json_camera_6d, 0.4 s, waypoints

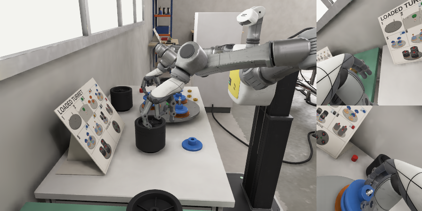R -42 -75 1335, -1 92 38, -100 -3 6, 36, tips 14 23 134, 26 75 135, 7 76 136, -11 47 60. L 5 50 759, 0 93 38, 87 -19 45, 71, tips 12 -8 134, 26 -94 135, 7 -94 136, -11 -44 71. Base. Camera 568, 0 -93 -38
{"right": {"position": [-0.042, -0.075, 1.335], "rotation": [-0.064, 0.382, -0.922, -0.998, -0.034, 0.055], "gripper": 0.036, "thumb": [0.014, 0.023, 0.134], "index": [0.026, 0.075, 0.135], "middle": [0.007, 0.076, 0.136], "ring": [-0.011, 0.047, 0.060]}, "left": {"position": [0.005, 0.050, 0.759], "rotation": [-0.491, -0.327, 0.807, 0.871, -0.187, 0.454], "gripper": 0.071, "thumb": [0.012, -0.008, 0.134], "index": [0.026, -0.094, 0.135], "middle": [0.007, -0.094, 0.136], "ring": [-0.011, -0.044, 0.071]}, "base": [0.000, 0.000, 0.000]}

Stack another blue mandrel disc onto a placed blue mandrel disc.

{"right": {"position": [-0.039, -0.114, 1.299], "rotation": [-0.064, 0.375, -0.925, -0.998, -0.026, 0.058], "gripper": 0.049, "thumb": [0.013, 0.017, 0.134], "index": [0.026, 0.084, 0.136], "middle": [0.007, 0.084, 0.136], "ring": [-0.011, 0.045, 0.065]}, "left": {"position": [0.006, 0.049, 0.759], "rotation": [-0.491, -0.327, 0.808, 0.871, -0.186, 0.454], "gripper": 0.071, "thumb": [0.011, -0.008, 0.134], "index": [0.026, -0.095, 0.135], "middle": [0.007, -0.094, 0.135], "ring": [-0.011, -0.044, 0.070]}, "base": [0.001, 0.000, 0.000]}
